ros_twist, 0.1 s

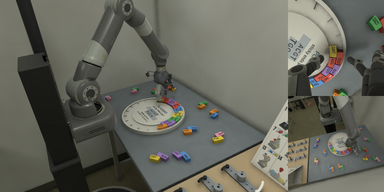R 556 176 65, 2 2 -100, 80 59 3, 72, tips 0 -49 176, 30 116 164, 0 46 178, -30 116 164. Base. Camera -64 -889 720, 37 80 -47, 88 -46 -9

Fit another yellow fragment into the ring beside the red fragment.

twist: {linear: {x: 0.019, y: -0.177, z: 0.050}, angular: {x: 0.00, y: -0.01, z: 0.33}}
gripper: {position: 0.073}
thumb: {thumb_x: 0.000, thumb_y: 0.000, thumb_z: 0.000}
index: {index_x: 0.000, index_y: 0.014, index_z: -0.006}
middle: {middle_x: 0.000, middle_y: 0.000, middle_z: 0.000}
ring: {ring_x: 0.000, ring_y: 0.015, ring_z: -0.006}
cmd_vel: {linear: {x: 0.000, y: 0.000}, angular: {z: 0.00}}
